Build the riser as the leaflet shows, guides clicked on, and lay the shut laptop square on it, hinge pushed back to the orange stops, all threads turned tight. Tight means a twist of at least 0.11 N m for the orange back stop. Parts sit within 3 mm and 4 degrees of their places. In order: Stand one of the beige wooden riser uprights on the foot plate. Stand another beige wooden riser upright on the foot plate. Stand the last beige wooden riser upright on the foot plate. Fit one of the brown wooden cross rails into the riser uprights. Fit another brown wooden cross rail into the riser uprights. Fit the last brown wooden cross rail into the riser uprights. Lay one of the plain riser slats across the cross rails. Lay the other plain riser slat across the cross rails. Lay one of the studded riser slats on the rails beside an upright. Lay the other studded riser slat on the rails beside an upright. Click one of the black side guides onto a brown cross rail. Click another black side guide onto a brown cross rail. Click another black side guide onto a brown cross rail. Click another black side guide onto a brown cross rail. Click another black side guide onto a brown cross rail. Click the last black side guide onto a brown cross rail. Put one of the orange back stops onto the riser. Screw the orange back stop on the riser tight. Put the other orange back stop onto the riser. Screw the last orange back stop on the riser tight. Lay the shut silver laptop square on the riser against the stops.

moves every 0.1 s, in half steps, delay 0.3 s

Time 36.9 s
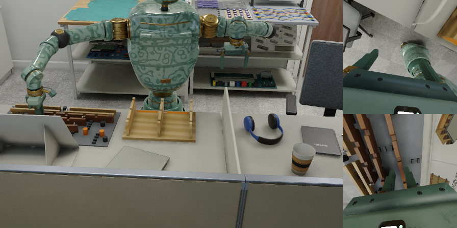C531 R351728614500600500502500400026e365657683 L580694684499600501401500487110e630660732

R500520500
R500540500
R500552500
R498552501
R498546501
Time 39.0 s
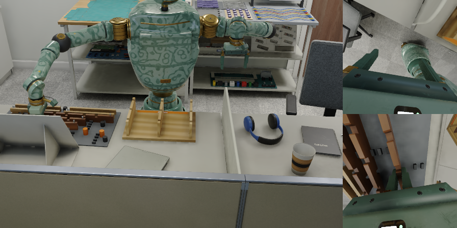C531 R352735614500600500502500400012e366657682 L580694684500600501401500487110e630660732

R595454525502502499500
R607480528
R613496530
R614498531499502498500
R612500532
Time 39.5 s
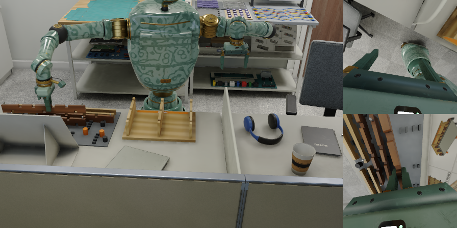C531 R371716619499600500500500400012e362652690 L580694684500600501401500487110e630660732

R614500531
R614500531e511490477
R614500531e518488467
R614500531501502497500e524490460
R614502531e529492454
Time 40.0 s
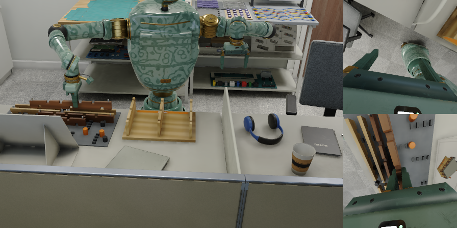C531 R397716626499600499499499400012e363652689 L580694684500600501401500487110e630660732

R614500531499502498500
R612502532
R613500530
R614502531
R614500531500502500500
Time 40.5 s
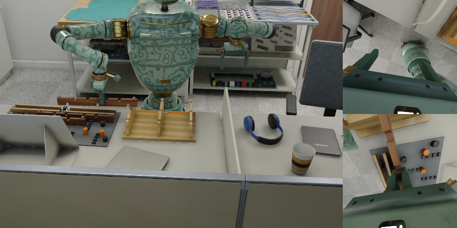C531 R427717634500600499497499400012e371649676 L580694684500600501401500487110e630660732

R614502531
R614502531
R614500531499500498500
R614500531
R613502530
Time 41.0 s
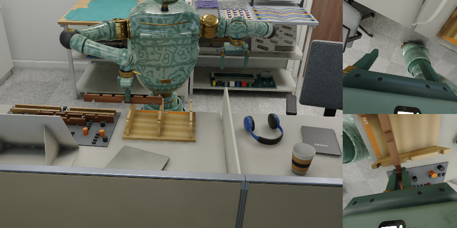C531 R457717642499600499496499400012e390649659 L580694684500600501401500487110e630660732

R614502531501502497500
R609500531
R590500527
R564500519499500498500
R535500510
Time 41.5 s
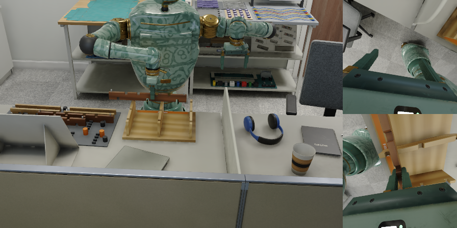C531 R486718650500600499495499400012e417651648 L580694684500600501401500487110e630660732

R513500505
hold
hold
R503508503502500499500
R504516505
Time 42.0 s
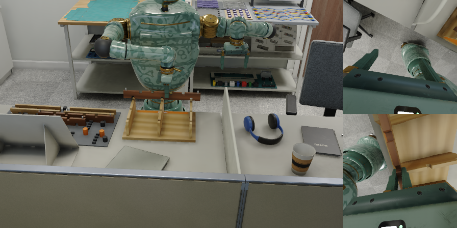C531 R497718653500600499495499400012e425652647 L580694684500600501401500487110e630660732

R504520505502500499500
R501518502
R500518500
R500518500
R501518502
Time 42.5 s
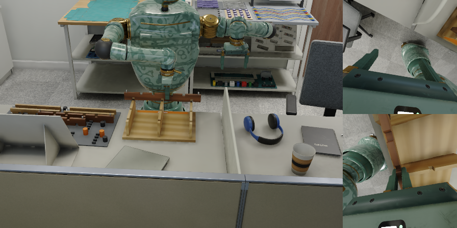C531 R498722653501600500495500400012e426655646 L580694684499600501401500487110e630660732

R499518503
R499518503
R501516502
R501510502
hold
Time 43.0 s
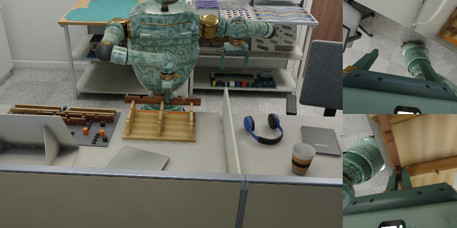C531 R498727653501600500495500400012e426658646 L580694684499600501401500487110e630660732

hold
R499504503500500500514
hold
R501502502
R500498500
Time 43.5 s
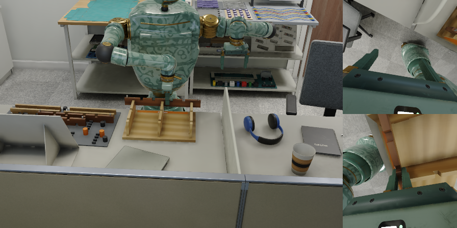C531 R498728653501600499495499400017e427659646 L580694684499600501401500487110e630660732

R500494500
R500474500
R496448500
R479428498
R456424496
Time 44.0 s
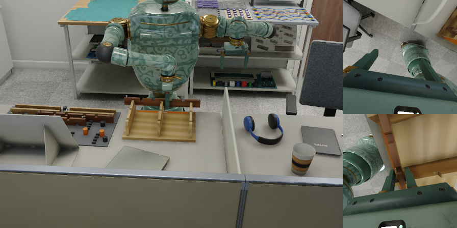C531 R498727653501600500495500400026e427658646 L580694684499600501401500487110e630660732

R426450492
R402482488
R390498487503502501500
R389502489
R389504489
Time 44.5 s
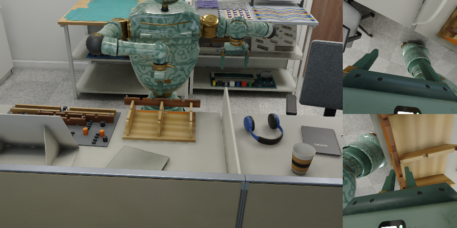C531 R484713651501600499495499400026e411648650 L580694684499600501401499487110e630660732

R390504487
R390504487501502502500
R389504489
R389502489
R389504487
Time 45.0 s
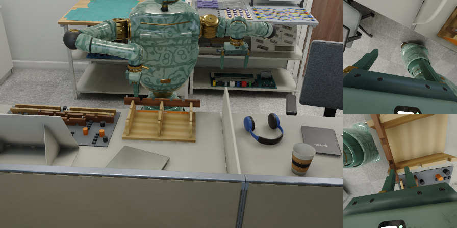C531 R455714647501600500494500400026e384649664 L580694684499600501401499487110e630660733

R390504487
R390504487
R389504487501502502500
R388504486
R388504486
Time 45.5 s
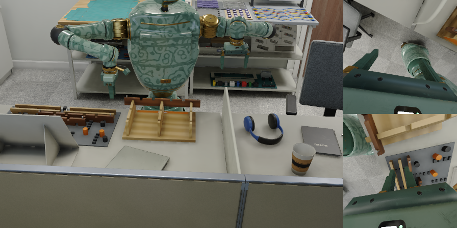C531 R426714644501600500493500400026e365651685 L580694684499600501401499487110e630660732

R392510486
R403532490499502503500
R417552492
R447558496
R478552499
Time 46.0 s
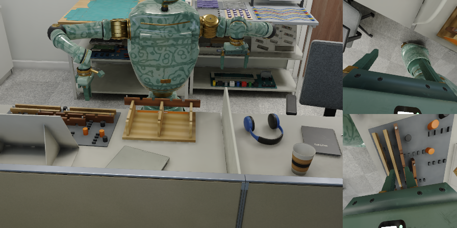C531 R398718640501600500492500400026e357656701 L580694684499600501401500487110e630660732

R494532501
hold
hold
hold
R499520498
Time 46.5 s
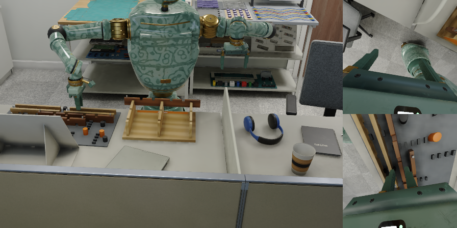C531 R390728639500600500492500400026e357658703 L580694684499600501401500487110e630660732

R498540496
R497550499e503498483
R498550501
R500544500
R499538503
R500522500
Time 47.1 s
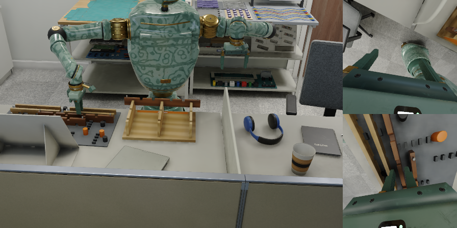C531 R390736639500600500492500400026e358658699 L580694684500600501401500487110e630660732

hold
hold
hold
R499498503500500500474
hold
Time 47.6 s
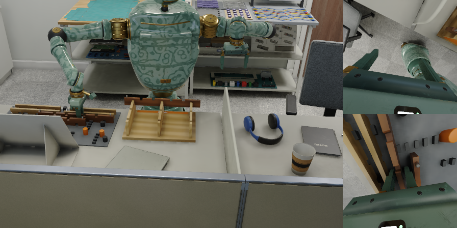C531 R390743639500600500492500400026e359659698 L580694684499600501401500487110e630660732

R500500500
hold
R500486500
R500462500
R504434500
